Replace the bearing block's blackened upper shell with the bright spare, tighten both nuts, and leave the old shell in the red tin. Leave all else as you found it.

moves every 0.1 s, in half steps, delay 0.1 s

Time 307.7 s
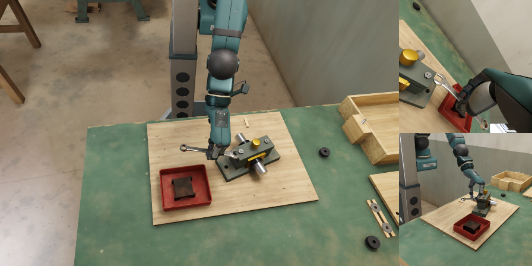C555 R519648337480598493515496401008t517532624i521555625m505554625e529538434

R509510505m499493497
R509504505500500498500
R508500503
R508500499
R510498498499494504500
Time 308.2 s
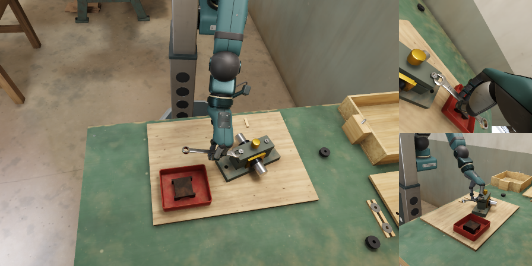C555 R521650338480598492516496401008t516532624i521555625m503554625e529539433

R512496498499490508500
R508498501500498502500t503522492m501492495
R499504508501510492500
R496508512504516486500
R497506510504516488500
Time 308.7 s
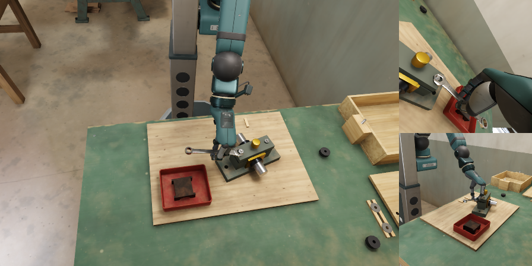C555 R523651338481598493515496401008t516532624i521555625m504554625e530539434

R502500502501504496500
R507496497499492506500
R509492493496484512500
R509492493496484512500t502522492m501492496
R504498501500496502500
